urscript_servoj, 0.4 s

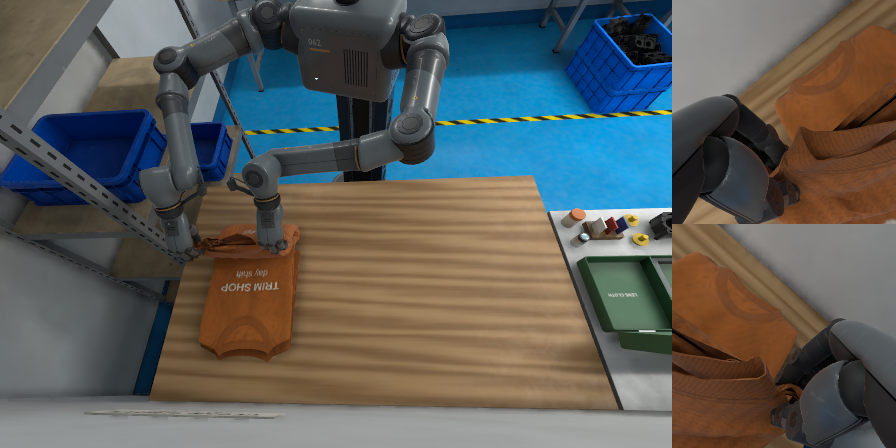R joints 65 62 -71 86 76 -51 20, 685 -248 193, -13 -5 -99, 93 35 -14, 2, tips 14 40 122, 24 57 124, 6 59 125, -13 51 121. L joints 81 29 -85 91 55 -83 104, 601 -46 196, -13 -4 -99, -93 -34 14, 3, tips 15 -38 123, 24 -58 125, 6 -58 125, -13 -53 122. Torso joints 691. Base. Camera 870 301 957, -43 -23 -87, -34 94 -8
servoj([1.1353, 1.0812, -1.2427, 1.5010, 1.3308, -0.8983, 0.3575]) # right
rq_move(250) # right
set_thumb([0.014, 0.040, 0.122]) # right
set_index([0.024, 0.057, 0.124]) # right
set_middle([0.006, 0.059, 0.125]) # right
set_ring([-0.013, 0.051, 0.121]) # right
servoj([1.4124, 0.4975, -1.4862, 1.5911, 0.9681, -1.4447, 1.8221]) # left
rq_move(246) # left
set_thumb([0.015, -0.038, 0.123]) # left
set_index([0.024, -0.058, 0.125]) # left
set_middle([0.006, -0.058, 0.125]) # left
set_ring([-0.013, -0.053, 0.122]) # left
set_torso([0.691])
set_base([0.000, 0.000, 0.0000])

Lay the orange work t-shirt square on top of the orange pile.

servoj([1.1360, 1.0113, -1.2498, 1.4094, 1.3333, -0.8836, 0.3209]) # right
rq_move(255) # right
set_thumb([0.023, 0.076, 0.102]) # right
set_index([0.022, 0.034, 0.113]) # right
set_middle([0.006, 0.045, 0.118]) # right
servoj([1.3917, 0.4812, -1.4961, 1.5252, 0.9565, -1.3973, 1.7898]) # left
rq_move(255) # left
set_thumb([0.023, -0.076, 0.101]) # left
set_index([0.022, -0.033, 0.113]) # left
set_middle([0.006, -0.044, 0.118]) # left
set_ring([-0.013, -0.051, 0.121]) # left
set_base([0.000, 0.000, -0.0003])
